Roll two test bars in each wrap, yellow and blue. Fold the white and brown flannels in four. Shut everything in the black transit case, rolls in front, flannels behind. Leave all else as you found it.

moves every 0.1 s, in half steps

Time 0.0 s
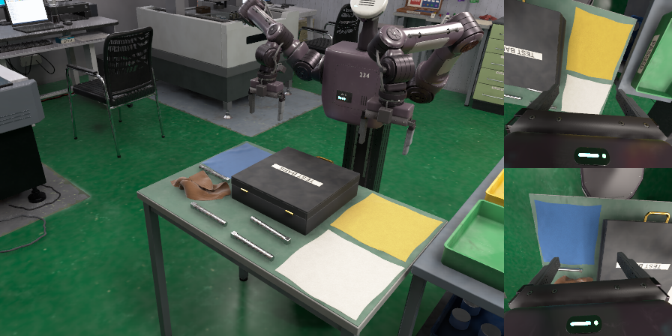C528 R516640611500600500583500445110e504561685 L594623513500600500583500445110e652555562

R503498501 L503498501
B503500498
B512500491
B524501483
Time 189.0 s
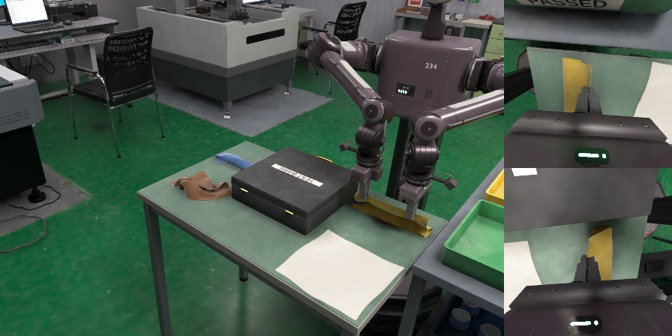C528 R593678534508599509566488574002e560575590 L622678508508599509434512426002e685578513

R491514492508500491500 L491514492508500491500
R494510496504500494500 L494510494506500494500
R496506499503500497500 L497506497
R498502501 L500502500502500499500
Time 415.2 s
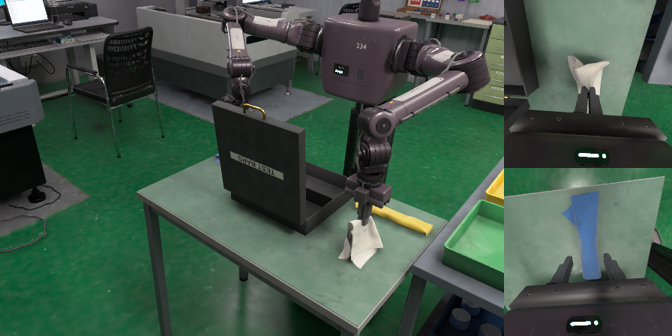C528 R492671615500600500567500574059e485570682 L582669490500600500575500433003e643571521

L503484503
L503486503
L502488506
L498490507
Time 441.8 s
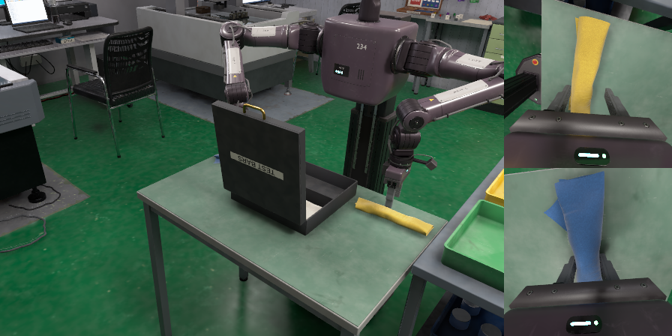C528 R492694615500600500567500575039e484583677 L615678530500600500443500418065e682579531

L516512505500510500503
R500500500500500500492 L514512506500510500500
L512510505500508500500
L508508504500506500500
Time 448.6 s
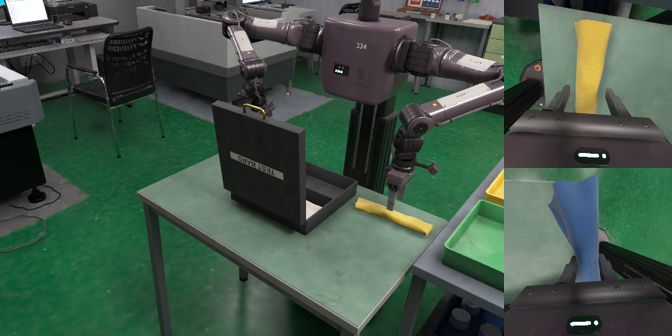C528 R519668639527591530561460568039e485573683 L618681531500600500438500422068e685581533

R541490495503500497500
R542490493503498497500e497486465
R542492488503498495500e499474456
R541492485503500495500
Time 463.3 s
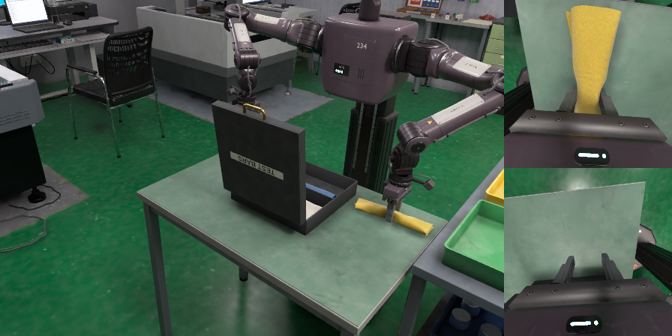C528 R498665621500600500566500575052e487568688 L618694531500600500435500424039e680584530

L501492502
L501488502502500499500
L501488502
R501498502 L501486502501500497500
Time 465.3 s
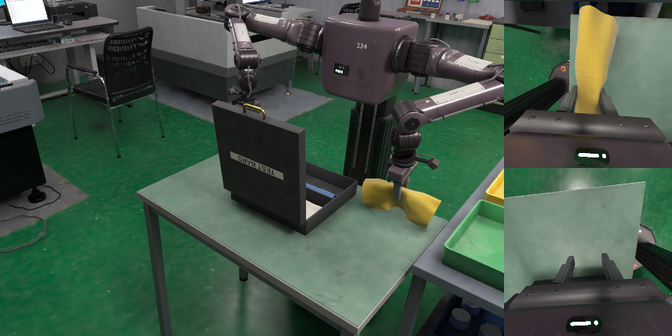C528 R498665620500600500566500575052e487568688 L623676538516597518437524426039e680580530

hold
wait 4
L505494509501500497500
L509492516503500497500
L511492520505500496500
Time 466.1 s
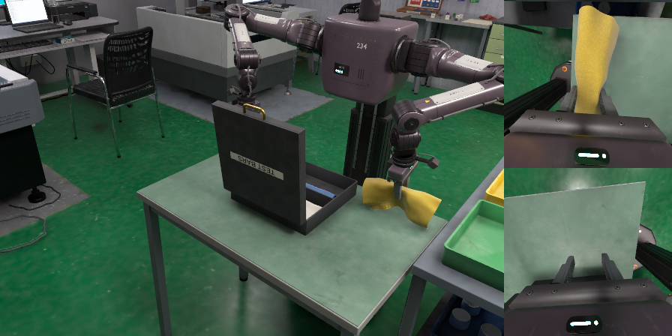C528 R498665620500600500566500575052e487568688 L624675540517597519438526426039e680580530

L511492522505500496500
L510492526504500494500
L510490526506500494500
L509490527507502496500
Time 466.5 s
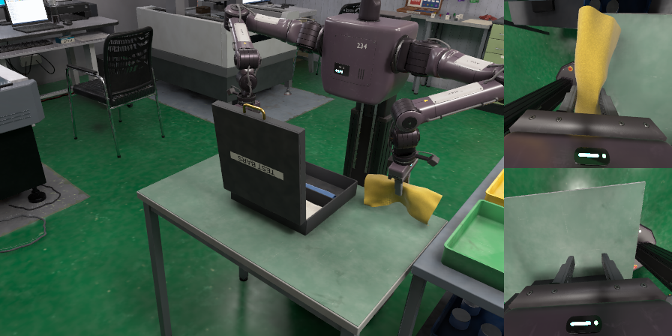C528 R498665620500600500566500575052e487568688 L627675545521595523439531427039e679581530

L507492527505500496500
L505492528504500494500
L502490527504500494500
L499490521503500497500
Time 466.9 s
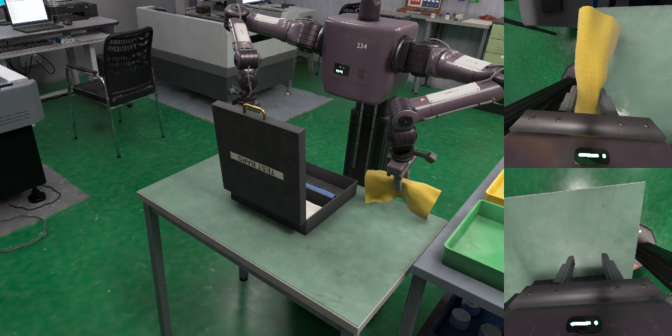C528 R498665620500600500566500575052e487568688 L628674550524593527440536429039e678581529

L496492520504500499500
Re499500498 L490492522e478492490
Re499502496 L485492524501500497500e470486486
L479492528e465484482
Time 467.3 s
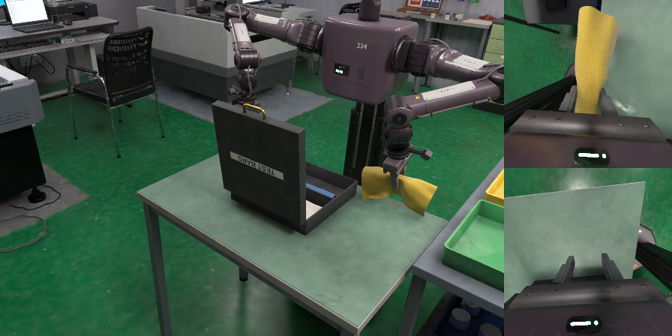C528 R498665620499600500566500575052e487568688 L626673555525593528440538429039e674579527

Re500496494 L474492531e459490484
L470492537502500499500e455492483
L466494538
L462492539
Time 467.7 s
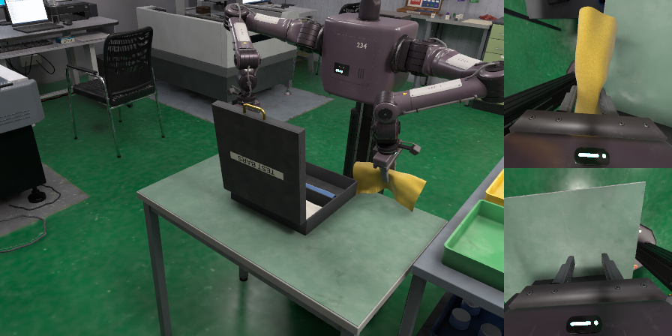C528 R498664620500600500566500575052e487567688 L619672562526592529440539430039e664578523

L459492543502498499500
L458492545e429484489
Re500506500 L458494545e424480491
Re500502500 L459492543e429492494
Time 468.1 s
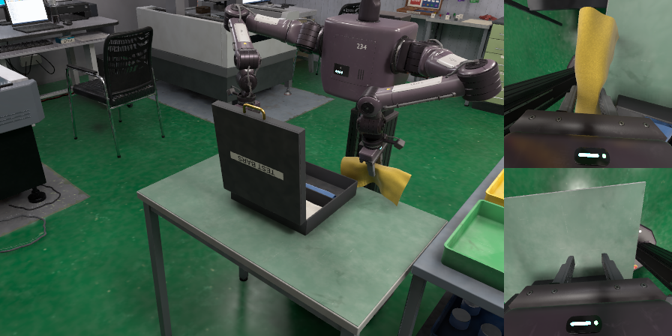C528 R498665620500600500566500575052e487568688 L610672571526592529441540429039e650576521

L458494541502500499500e434500498
L460496540
L462494538502500499500
L461494536502500499500
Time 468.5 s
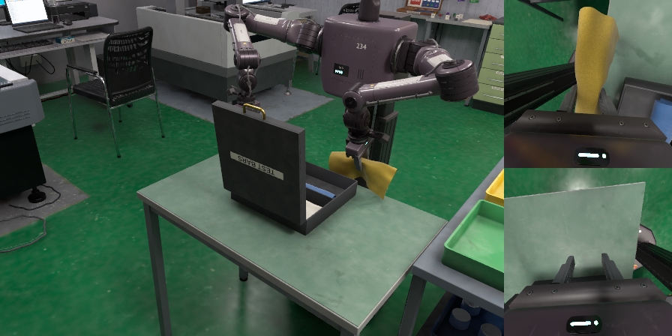C528 R498665621500600500566500575052e487568688 L600672580527591530441541430039e636577521

L461496536502500499500
L459496536504500499500
L457496537503500497500
L455498536
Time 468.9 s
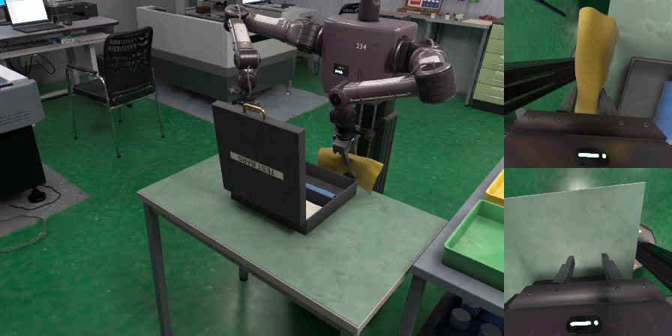C528 R498665621500600500566500575052e487568688 L591672588529590532442543431039e623579523

L455498537504500499500e443502518
L457498535504500499500
L459498530503500497500
L467496527
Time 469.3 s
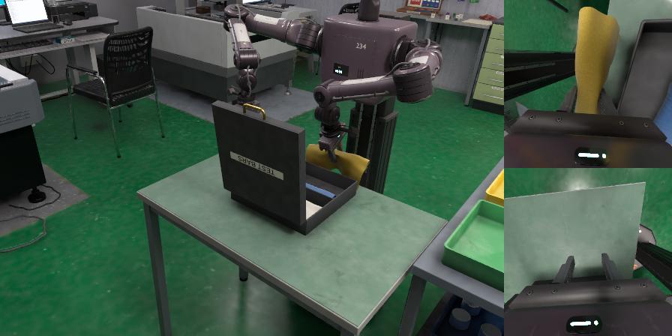C528 R498665621500600500566500575052e487568688 L581672596531589534443546432039e611581527

L473496521502498499500
L482496514502498499500
L489496510502500499500
hold
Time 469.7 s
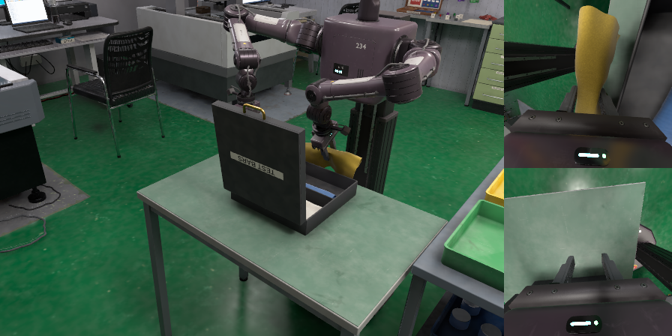C528 R498665621500600500566500575052e487568688 L576672599531588535444547432039e606582530

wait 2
L502496499
hold
L504496499
hold
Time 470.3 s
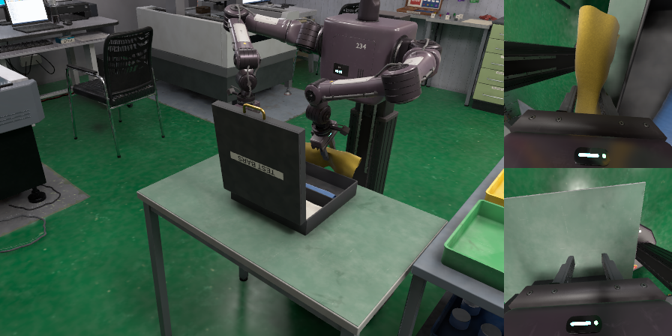C528 R498665621500600500566500575052e487568688 L576672599531588535444547432039e606582530

hold
hold
hold
L498496494
L495496491
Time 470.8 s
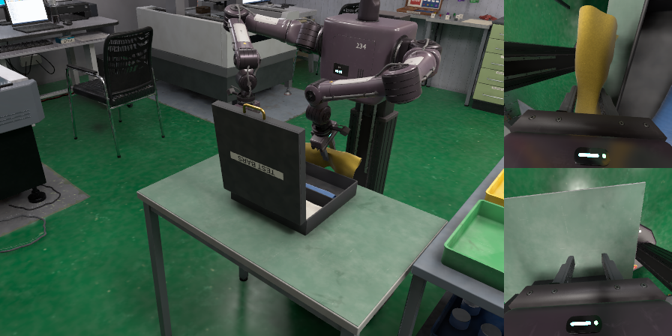C528 R498665621500600500566500575052e487568688 L575672599531588535444547432039e606582530

L492496488
L491498486
L489498487
L489496485
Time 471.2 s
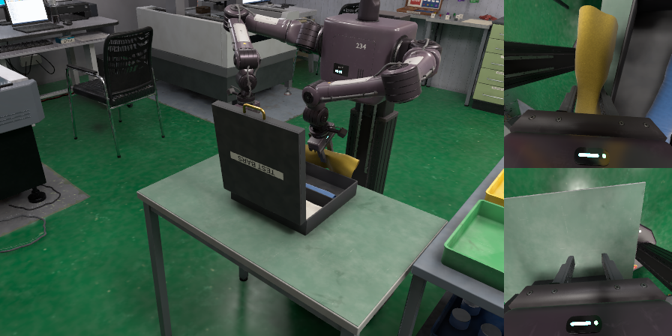C528 R498665621500600500566500575052e487568688 L573673596531588535444547432039e605582530

L488496483
L488498483
L487498485
L487498485
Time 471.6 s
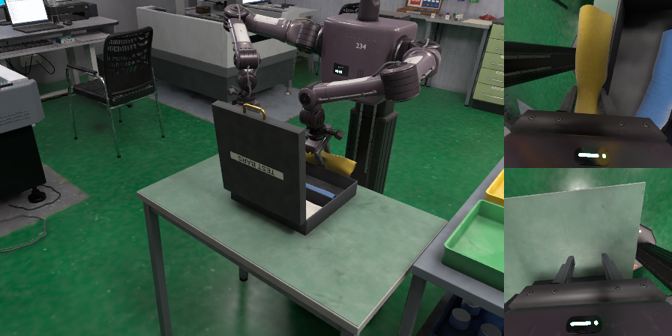C528 R498665621500600500566500575052e487568688 L570673592531588535444547432039e605581530

L486498483
L486496482
L486496482
L486498482
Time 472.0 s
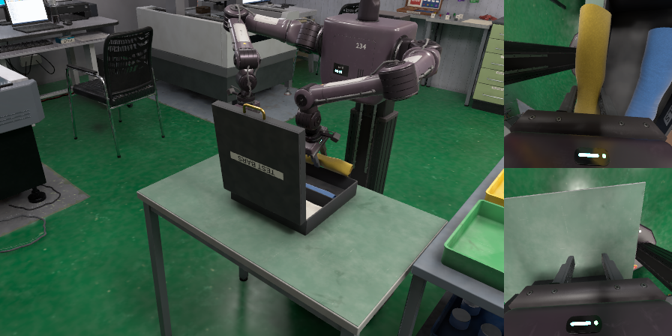C528 R498665621500600500566500575052e487568688 L566673588531588535444547432039e604581531

L488498481
L488498483
L488502483e489492506
L488508483498500501500
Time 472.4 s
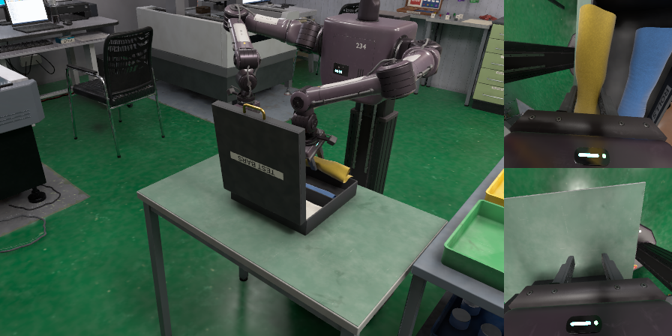C528 R498665621500600500566500575052e487568688 L563675584531588535444547432039e602580532

L486512483497500503500
L487516485497500503500
L492516488495500504500
L493516490496500506500
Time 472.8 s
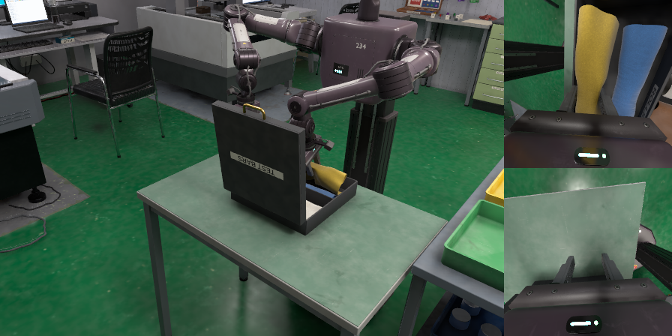C528 R498665621500600500566500575052e487568688 L560679581529590532442543430039e601581533

L496514495494500506500
L499512496494500506500
L499512496492500509500
L499512496490500509500
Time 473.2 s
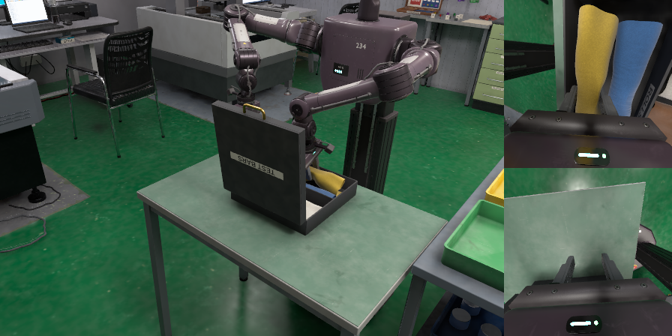C528 R498665621500600500566500575052e487568688 L559683580524593527440536428039e601582533

L501512496489500510500
L501510496489500510500
L499508498490500509500
L500508500492500509500
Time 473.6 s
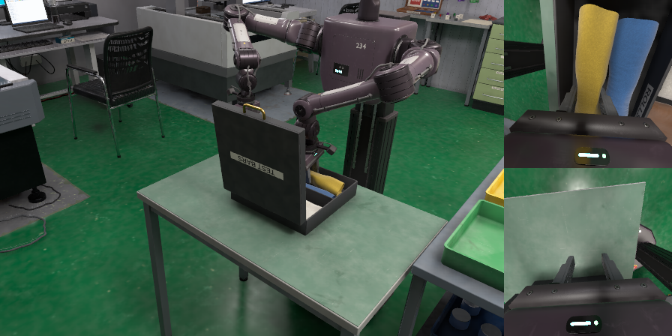C528 R498665621500600500566500575052e487568688 L558686580517597519438525426039e601583532

L502508499494500506500
L502508499494500506500
L503508501492500507500
L505508503492500507500
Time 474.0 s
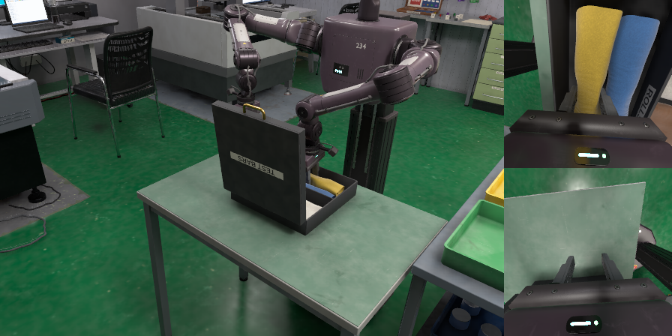C528 R498665621500600500566500575052e487568688 L558689580512598513437518424039e601584532

L505506503494500506500
L504504501496500506500
L504502501497500503500
L503500501497500503500
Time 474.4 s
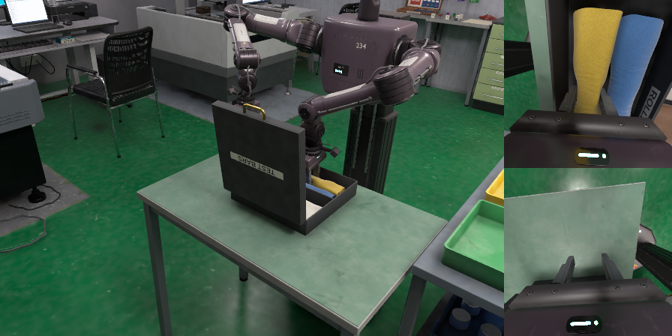C528 R498665621500600500566500575052e487568688 L559691580509599510436513424039e602584532

Re499502496 Le495496504
hold
L503496501
hold
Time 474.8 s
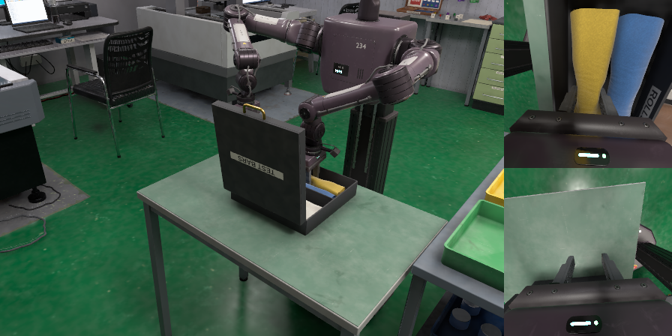C528 R498665621500600500566500575052e487568688 L559691580508599509436512424039e601584533

hold
hold
L502498499500500500507
hold
L502500499500500500510
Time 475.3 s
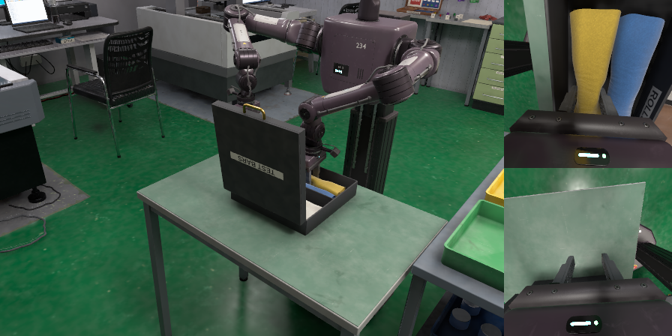C528 R498665621500600500566500575052e487568688 L559691580508599509436513424039e601584533

L502500499498500501505
hold
L501500497
hold
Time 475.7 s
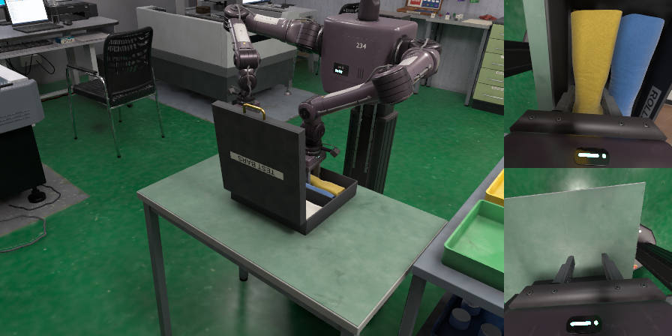C528 R498665621500600500566500575052e487568688 L559691580508599509436512424044e601584533

L503500501501500502495
hold
L504498501500500500500
L504498499500500500505
hold
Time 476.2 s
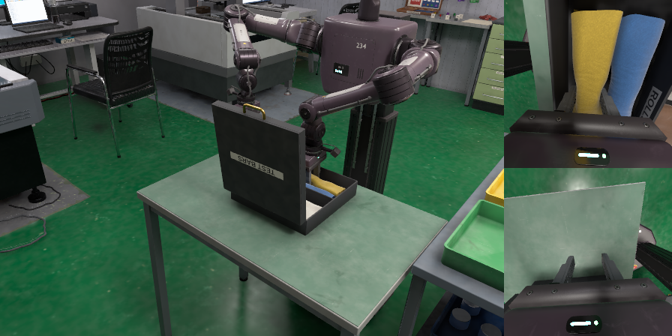C528 R498665621500600500566500575052e487568688 L559691580508599509436512424043e601584532

hold
hold
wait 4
L503496501
L502492499
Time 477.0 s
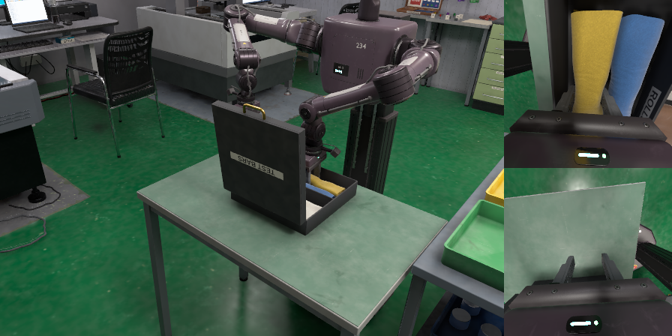C528 R498665621500600500566500575052e487568688 L559691580508599509436512424048e601584532

L502490499
L500484500
L500478500
L500472500
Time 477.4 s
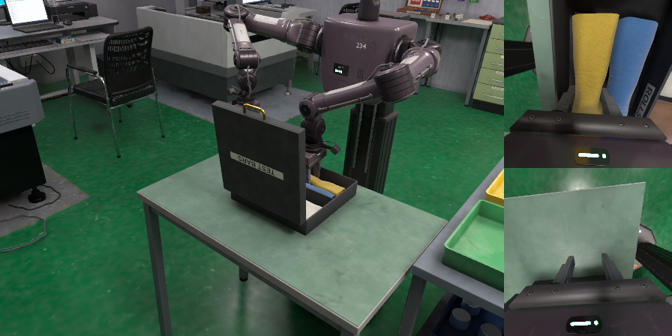C528 R498665621500600500566500575052e487568688 L559688580508599509436512424048e602582532

L501468497
L501464496
L499464498
L499464498e501472502
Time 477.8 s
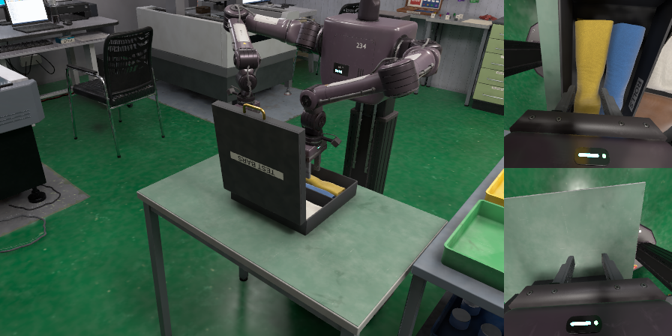C528 R498665621500600500566500575052e487568688 L558681579508599509436512424048e603578531

L499464496e503474501
L498460494
L498458492498500501500
L498452488495500504500
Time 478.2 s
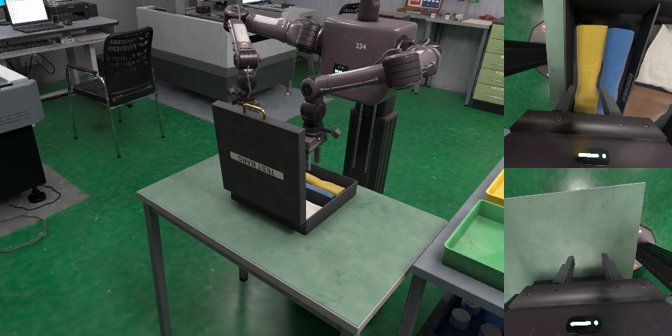C528 R498665621500600500566500575052e487569688 L557672578507599508436511424048e605572531

L495446485494500506496
L494442481494500506500e515454501
L493440479492500507492e515436508
L493438479490500509500e518440509
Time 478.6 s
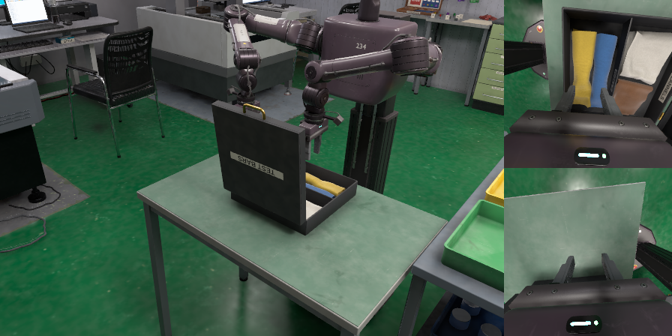C528 R498665621500600500566500575052e487569688 L555660574502600503436503423048e609562531

L495438478490500509500e521454506
L495438477490500509496e521462506
L492440475489500510493e520456510
L493444477490500509500e518456515
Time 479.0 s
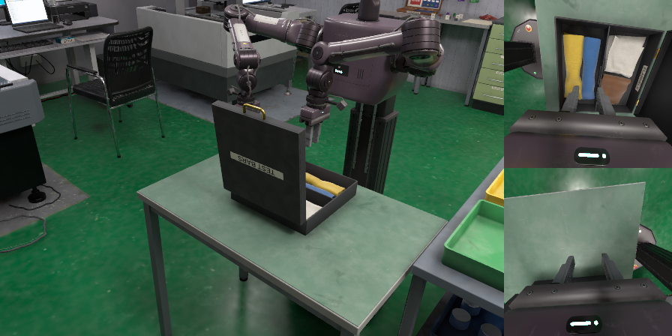C528 R498665621500600500566500575052e487568688 L553646569495600495436493423033e614551533

L496450480490500507500e519458515
L496458482492500507500e516466512
L498464486494500506497
L499474490495500504500
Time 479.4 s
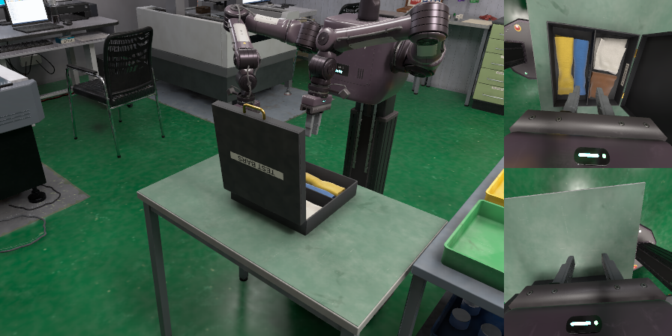C528 R498665621500600500566500575052e487568688 L552636565489599489437484424030e618544535

L500486494497500503500
L501492496
hold
hold
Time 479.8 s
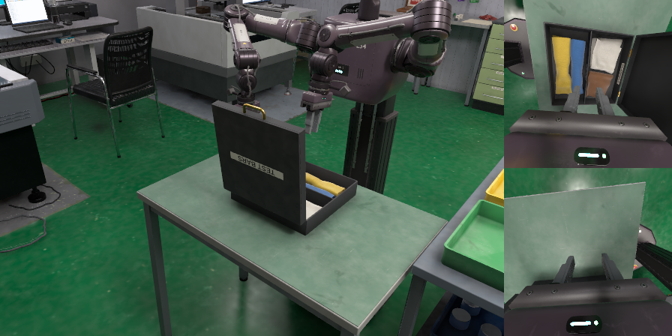C528 R498665621500600500566500575052e487568688 L551635564488598487437483424030e619543535

hold
L503500501 B496500500
B483500500
B468500500
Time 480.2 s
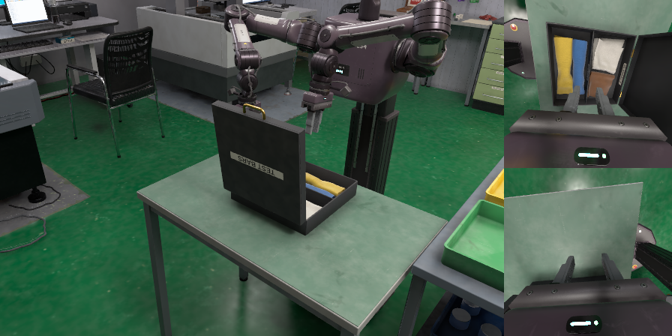C528 R500665623500600500566500575052e489568690 L553635566489599488437483424030e621543537

B460500500
B463500500
B475500500
hold
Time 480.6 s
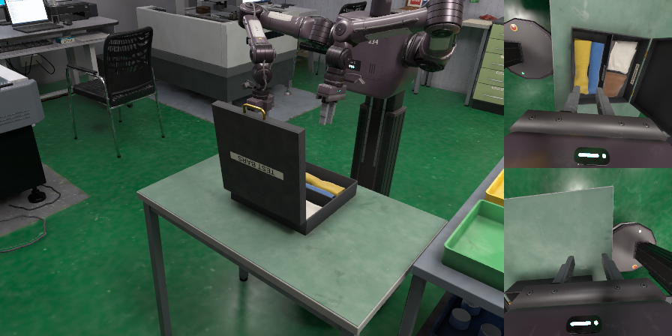C528 R511664636499600499567501575052e499568702 L565634579487598486437481425030e631543549

hold
hold
hold
hold
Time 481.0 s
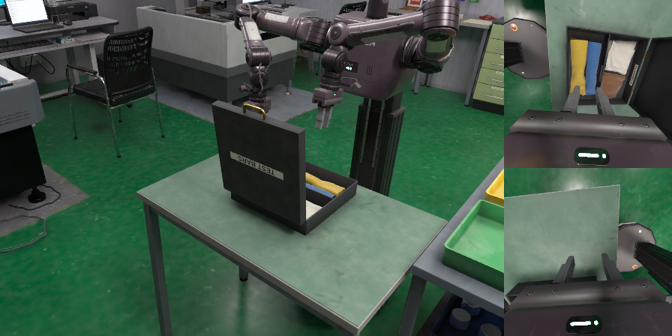C528 R509665633500600500566500575052e498568701 L562635576489599488437483424030e630543548

hold
hold
hold
hold
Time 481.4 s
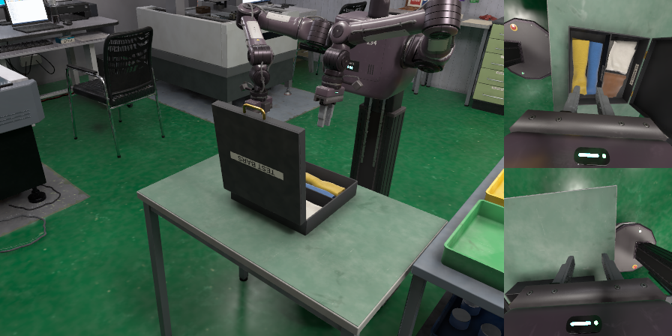C528 R509665634500600500566500575052e499568701 L563635577488598487437483424030e631543549

hold
L496484495499500503500
L489470487495500504500e506478513
L483462480495500504500e506472517
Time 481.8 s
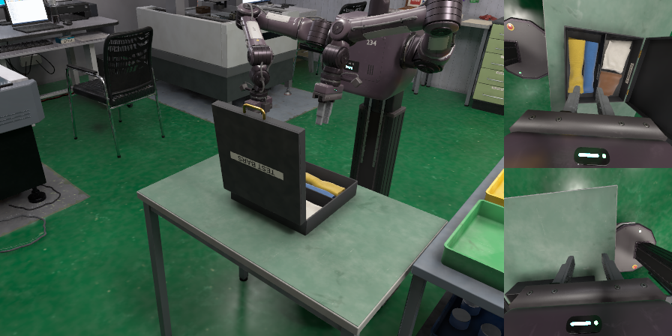C528 R509665634500600500566500575052e499568701 L561631575487598485437480425030e631541550

L479460475496500506497
L476458472494500506500
L475456468492500507500e502476518
L473452469492500507500e500474521
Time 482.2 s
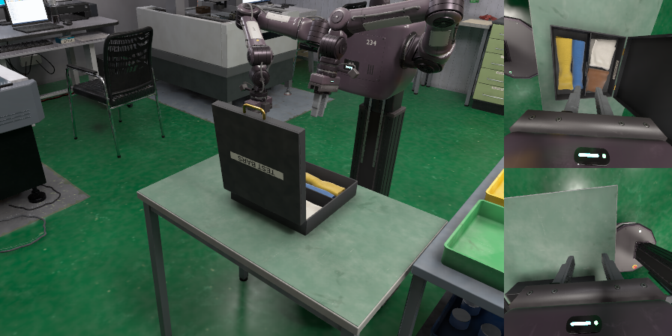C528 R509665634500600500566500575052e499568701 L555621568482596480438474426027e633536553

L471450467492500507500e499480517
L468452466492500507500e496486514
L467452462492500507500e494488514
L467454462492500507500e494490513
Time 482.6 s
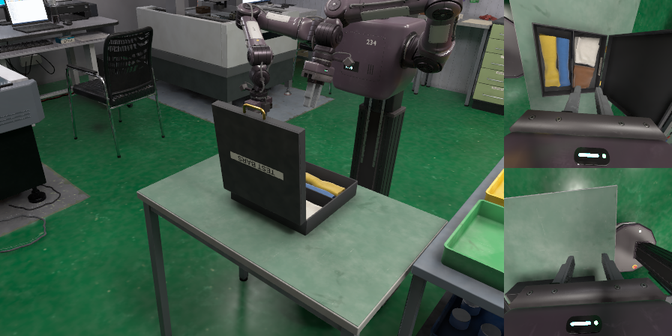C528 R509665634500600500566500575052e499568701 L547611561478594475440466428027e633532556

L467454462492500507497e492490513
L467456462492500509500e490492514
L467460462492500509500e487494513
L467464462492500507500e483496512
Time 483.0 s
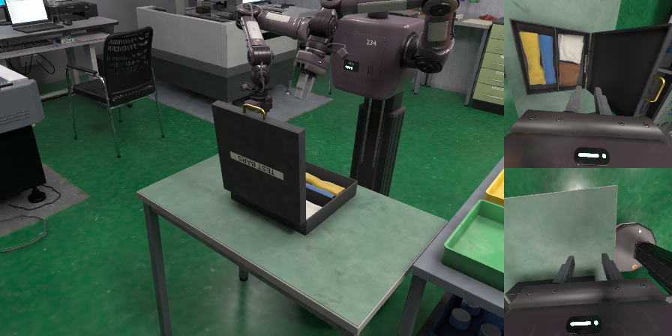C528 R509665634500600500566500575052e499568701 L539602552473591470442459430024e631530559

L467468462494500506500e480498511
L467470464494500506500
L467472462492500507500
L464474461492500507500
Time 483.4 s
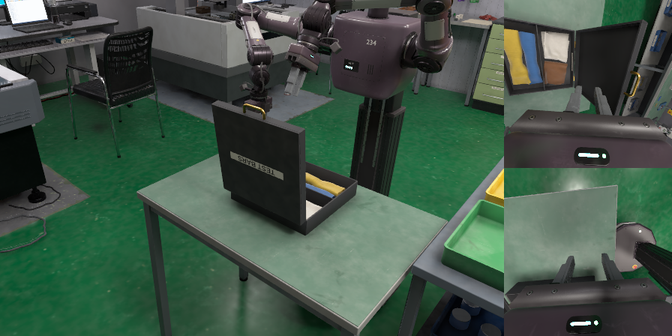C528 R509665634500600500566500575052e499568701 L531596544469588465443453432024e628529562

L462474460492500509500
L461474458492500509500
L463476457492500507497
L464478459494500506497
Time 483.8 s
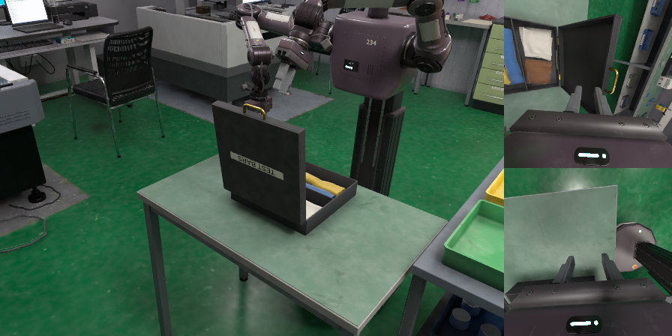C528 R509665634500600500566500575052e499568701 L522591534464585460446447435024e622530564

L467482462494500506500e469508514
L470486466496500506497
L474490471495500504500
L478498471497500503500
